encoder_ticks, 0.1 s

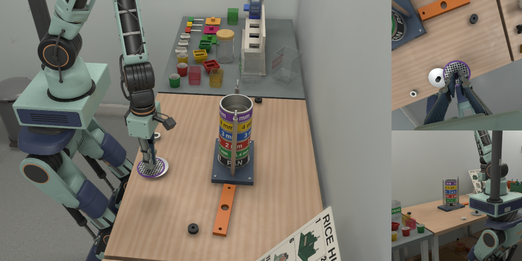R joints -7 27 -47 132 36 34 -59, 316 -197 135, 0 0 -100, -15 -99 0, 11. Torso joints 354. Base. Camera 568 -1011 934, -11 76 -64, 99 12 -2
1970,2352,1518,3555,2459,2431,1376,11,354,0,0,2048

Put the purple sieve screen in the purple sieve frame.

1858,2316,1453,3508,2375,2510,1510,0,354,0,0,2048
